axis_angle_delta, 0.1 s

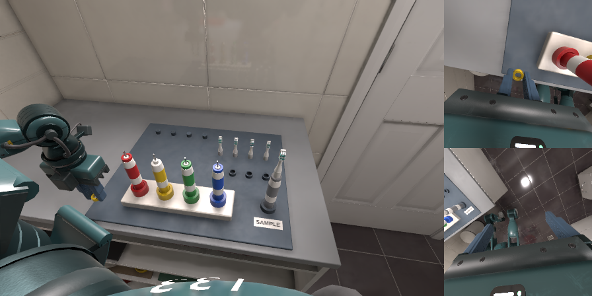R 395 -271 341, 0 0 -100, 0 -100 0, 110. L 211 451 67, 1 0 -100, 34 -94 0, 21. Base. Head 29 42. Camera 103 40 485, 65 36 -67, 48 -88 0

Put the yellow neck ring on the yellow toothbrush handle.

right position: 0.0 0.0 0.0
left position: 1.1 -1.3 4.5; rotation: -0.34 0.93 -0.15 0.2; gripper: 0.0
base: 0.0 0.0 0.0
head: -0.1 0.0
